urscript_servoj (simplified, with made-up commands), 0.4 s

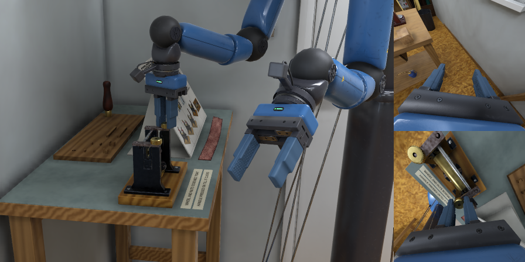R joints -31 21 86 0 -107 168, 491 35 159, 0 0 -100, 68 -73 0, 23. L joints 42 -9 119 0 -55 167, 432 532 231, 61 55 -57, 55 -81 -18, 66. Torso joints 845. Base. Camera 660 1135 514, -21 -92 -32, -98 22 1
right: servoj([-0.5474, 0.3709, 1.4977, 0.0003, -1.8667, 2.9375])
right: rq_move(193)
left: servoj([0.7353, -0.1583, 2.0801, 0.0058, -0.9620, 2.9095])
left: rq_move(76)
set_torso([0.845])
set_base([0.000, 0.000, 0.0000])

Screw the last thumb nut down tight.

right: servoj([-0.5474, 0.3714, 1.4961, 0.0002, -1.8658, 2.9411])
right: rq_move(166)
